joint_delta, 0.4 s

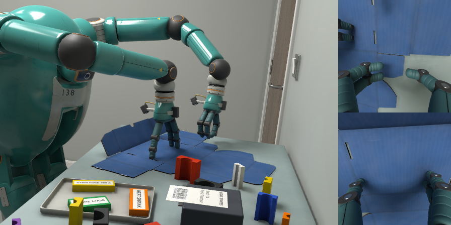R joints 93 31 -81 85 83 -78 -15, 488 0 17, 8 1 -100, 2 100 1, 126, tips 0 -75 146, 12 75 146, -12 70 148. L joints 104 51 -109 75 121 -57 -59, 562 183 26, 1 -19 -98, 2 98 -19, 42, tips 0 30 129, 12 -29 131, -12 -29 131. Torso joints 474. Base. Camera 1015 -1120 393, -41 89 -21, 89 44 9

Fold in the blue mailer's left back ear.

R492500494497497504501489t500504502i500497501m500491503 L479479504483490514503499t500499500i500500500m500500500 T499 B500500500
